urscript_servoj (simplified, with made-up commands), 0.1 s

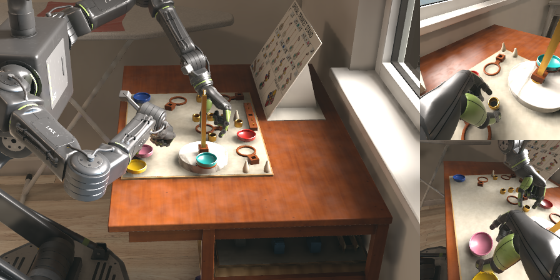R joints 72 42 -84 118 91 -48 18, 336 2 49, -41 24 -88, 50 86 0, 47, tips 15 4 124, 15 89 126, 6 43 74, -10 40 66, -22 39 60. L joints 112 42 -139 103 86 -9 59, 517 122 33, -12 -45 -88, -97 26 0, 23, tips 15 -20 125, 15 -73 125, 6 -44 74, -10 -40 66, -21 -39 59. Torso joints 294. Base. Camera 608 -1557 982, -5 86 -50, 100 7 2
right: servoj([1.2494, 0.7402, -1.4583, 2.0560, 1.5969, -0.8413, 0.3135])
right: rq_move(130)
right: set_thumb([0.015, 0.004, 0.124])
right: set_index([0.015, 0.089, 0.126])
right: set_middle([0.006, 0.043, 0.074])
right: set_ring([-0.010, 0.040, 0.066])
right: set_little([-0.022, 0.039, 0.060])
left: servoj([1.9518, 0.7277, -2.4274, 1.7910, 1.4963, -0.1654, 1.0283])
left: rq_move(193)
left: set_thumb([0.015, -0.020, 0.125])
left: set_index([0.015, -0.073, 0.125])
left: set_middle([0.006, -0.044, 0.074])
left: set_ring([-0.010, -0.040, 0.066])
left: set_little([-0.021, -0.039, 0.059])
set_torso([0.294])
set_base([0.000, 0.000, 0.0000])

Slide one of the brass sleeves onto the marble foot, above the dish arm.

right: set_thumb([0.015, 0.004, 0.125])
right: set_little([-0.021, 0.039, 0.060])
left: servoj([1.9166, 0.7386, -2.3965, 1.7940, 1.3660, -0.1764, 1.1326])
left: rq_move(217)
left: set_thumb([0.015, -0.027, 0.124])
left: set_index([0.015, -0.069, 0.125])
left: set_middle([0.007, -0.044, 0.074])
left: set_ring([-0.010, -0.040, 0.065])
set_base([0.000, 0.000, -0.0001])
